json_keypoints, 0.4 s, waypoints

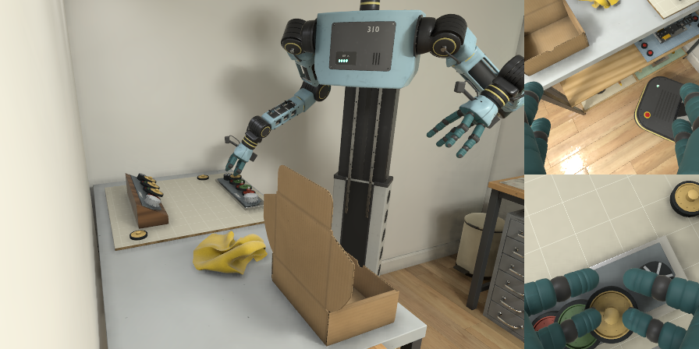R 168 -457 916, 27 -46 -85, -86 -51 0, 16, tips 19 -16 109, 19 16 109, -19 16 109, -19 -16 109. L 315 289 1165, 29 -58 -76, -92 -40 -4, 112, tips 19 66 131, 19 -66 131, -19 -66 131, -19 66 131. Base. Camera 1338 325 1374, -84 -45 -31, -48 88 2
{"right": {"points": [136.1, -402.1, 1017.9, 183.9, -448.1, 916.3, 152.8, -466.6, 916.4], "thumb": [18.6, -16.5, 109.2], "index": [18.6, 16.0, 109.0], "middle": [-18.6, 16.3, 109.1], "ring": [-18.6, -16.2, 109.4]}, "left": {"points": [280.3, 358.3, 1256.9, 254.2, 262.5, 1162.6, 374.9, 315.0, 1168.0], "thumb": [18.6, 66.1, 131.0], "index": [18.6, -66.2, 131.0], "middle": [-18.6, -66.2, 131.0], "ring": [-18.6, 66.2, 131.0]}, "base": [0.0, 0.0, 0.000]}

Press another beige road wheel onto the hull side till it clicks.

{"right": {"points": [135.8, -403.7, 1028.0, 185.9, -448.4, 926.4, 150.4, -469.5, 926.5], "thumb": [18.6, -18.8, 109.3], "index": [18.6, 18.8, 109.0], "middle": [-18.6, 18.9, 108.9], "ring": [-18.6, -17.8, 109.4]}, "left": {"points": [280.4, 358.3, 1256.8, 254.3, 262.6, 1162.5, 375.0, 315.0, 1167.8]}}
